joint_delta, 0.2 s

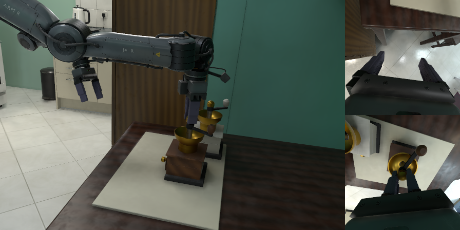R joints 53 0 6 41 -49 -96 -143, 667 -215 954, 0 1 -100, 14 -99 -1, 24. L joints -15 35 -16 129 -61 -53 -106, 315 149 885, 34 -33 -88, -45 -88 15, 94. Torso joints 507. Camera 508 -1046 1281, 11 93 -36, 99 -9 8

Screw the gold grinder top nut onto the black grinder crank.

R499502494495503509499476
